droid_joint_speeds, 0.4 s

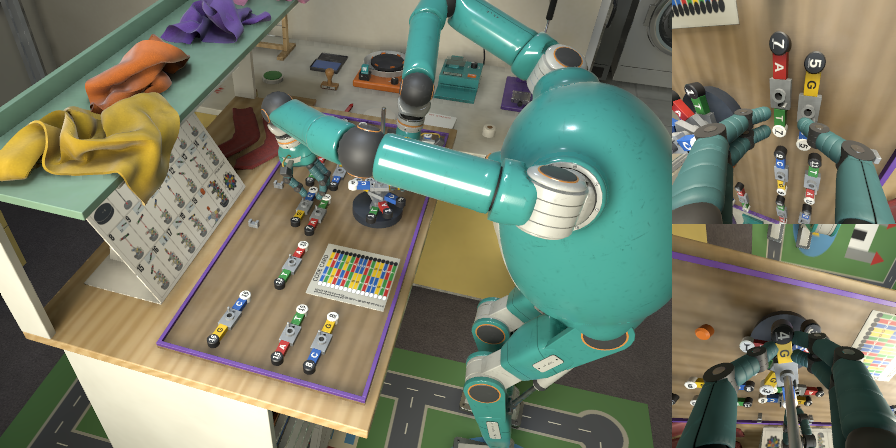R joints 126 53 -94 127 94 -67 -5, 375 -38 102, 8 8 -99, -25 97 6, 13, tips 0 -15 145, 12 15 146, -12 15 146. L joints 116 26 -97 46 -57 88 38, 572 20 69, -27 -8 -96, 96 -5 -27, 29, tips 0 24 145, 12 -22 146, -12 -22 146. Torso joints 416. Base. Camera 185 1049 930, 23 -72 -66, -95 -30 0

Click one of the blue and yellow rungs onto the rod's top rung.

[-0.03, -0.02, -0.02, 0.00, -0.04, 0.02, 0.02, 0.86, 0.000, -0.055, 0.022, 0.000, 0.046, 0.015, 0.000, 0.047, 0.016, 0.00, 0.00, 0.00, -0.01, 0.00, 0.00, 0.00, 0.77, 0.000, 0.000, 0.000, 0.000, 0.000, 0.000, 0.000, 0.000, 0.000, 0.000, 0.000, 0.000, 0.000]
